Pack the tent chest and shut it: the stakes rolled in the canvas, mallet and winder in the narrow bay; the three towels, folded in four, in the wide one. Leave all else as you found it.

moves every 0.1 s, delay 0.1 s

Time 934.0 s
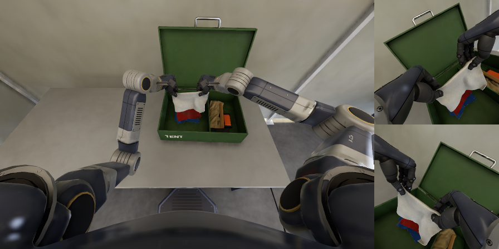C557 R515609364472595514474479594000t516540623i521556625m504555625r487551622l473553610e605573293 L484609364529595514475521406000t517463626i519448626m504449626r487453622l472451610e441621282 E500557

hold
hold
hold
hold
hold
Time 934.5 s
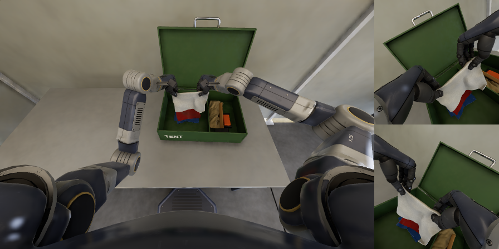C557 R515609364471595514474479594000t516540623i521556625m504555625r487551622l473553610e605573293 L484609364529595514475521406000t517463626i519448626m504449626r487453622l472451610e440621282 E500557

hold
hold
hold
hold
hold
R499505499 L499505499
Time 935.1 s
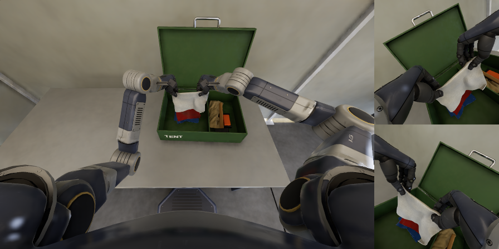C557 R515609364471595514474479594000t516540623i521556625m504555625r487551622l473553610e605573293 L484609364528595514475521406000t517463626i519448626m504449626r487453622l472451610e440621282 E500557

R499511499499500500500 L499511499499500500500
R499515499499499501500 L498515499
R498517500498499501500 L498517500499499501500
R498520501 L498520500499499501500
R498521501498499500500e496508501 L498521500499499500500
